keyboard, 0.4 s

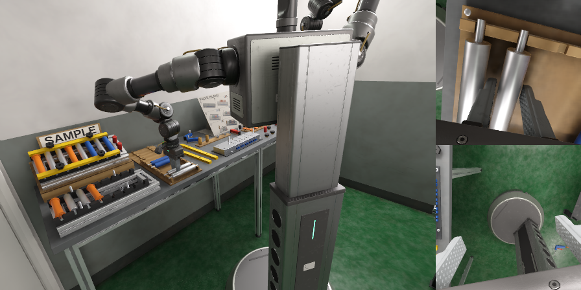R 430 102 1117, 0 100 0, 92 0 -40, 110. L -238 493 938, 0 100 0, -69 0 73, 30. Base. Camera 525, -3 38 93, 100 7 0

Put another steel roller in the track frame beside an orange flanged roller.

L> f1 x16
